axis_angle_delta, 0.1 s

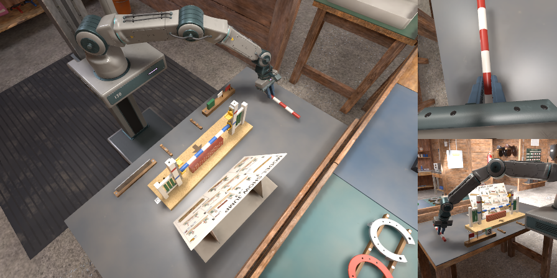R 627 508 807, 39 12 -91, -11 -98 -18, 14. Base. Camera 933 -243 1686, -36 34 -87, 73 69 -3

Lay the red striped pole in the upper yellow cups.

position: -0.2 -2.9 3.7; rotation: 0.02 -0.08 -1.00 6.4; gripper: 0.0
base: 0.0 0.0 0.0
